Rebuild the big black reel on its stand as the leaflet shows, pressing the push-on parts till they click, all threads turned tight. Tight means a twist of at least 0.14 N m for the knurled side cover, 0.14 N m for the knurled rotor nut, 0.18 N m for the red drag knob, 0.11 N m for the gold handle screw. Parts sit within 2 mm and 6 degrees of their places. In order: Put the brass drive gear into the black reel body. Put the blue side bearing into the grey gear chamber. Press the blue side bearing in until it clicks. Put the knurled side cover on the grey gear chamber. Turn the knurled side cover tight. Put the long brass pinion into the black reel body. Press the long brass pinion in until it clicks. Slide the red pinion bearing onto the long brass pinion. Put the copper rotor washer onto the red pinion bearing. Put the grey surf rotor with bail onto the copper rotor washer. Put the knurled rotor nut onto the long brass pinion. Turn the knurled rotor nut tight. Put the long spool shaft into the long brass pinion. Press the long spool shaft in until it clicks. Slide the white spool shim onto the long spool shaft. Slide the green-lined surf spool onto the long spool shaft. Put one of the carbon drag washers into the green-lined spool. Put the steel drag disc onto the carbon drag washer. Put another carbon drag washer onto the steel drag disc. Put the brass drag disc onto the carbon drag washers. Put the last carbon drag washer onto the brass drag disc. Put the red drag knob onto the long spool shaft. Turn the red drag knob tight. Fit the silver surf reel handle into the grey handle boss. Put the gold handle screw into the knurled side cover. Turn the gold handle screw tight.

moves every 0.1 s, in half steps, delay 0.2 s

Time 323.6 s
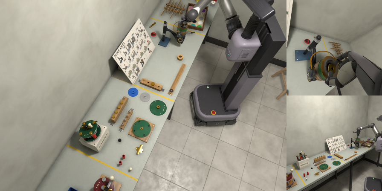C560 R576813589500600499486501599014t514520591i514557592m505537553r491536547e634759615

hold
hold
R501498498
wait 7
R500498496
hold
hold
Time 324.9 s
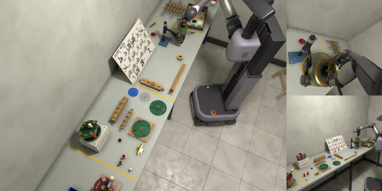C560 R576813592500600500491500600014t514520591i514557592m505537553r491536547e635760618

hold
hold
R502510496
R502520496
R502528496
R502528496
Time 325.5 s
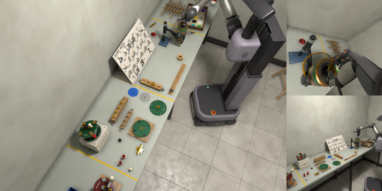C560 R576814592500600500491500600014t514520591i514557592m505537553r491536547e635760617

R504522497t500505498i501492496r500501499
R504518497
R501510498
Rt500504499i501494498
Rt500501500i500498500
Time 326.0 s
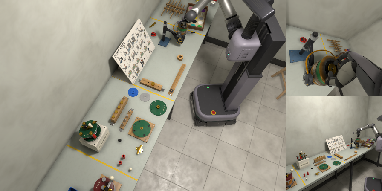C560 R576818592500600500491500600015t514520591i514557592m505537553r491536546e634761618

Rt500499500i500501500
Rt500498500i500502500
Rt500496500i500504500
hold
hold
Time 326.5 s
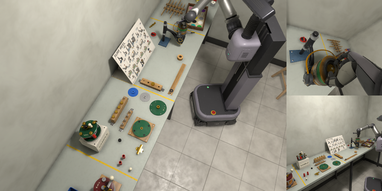C560 R576819592500600500491500600016t513519591i514558592m505537553r491536546e634761618

Rt500496500i499503500
hold
Rt500496501
Rt500495501i499504501
hold
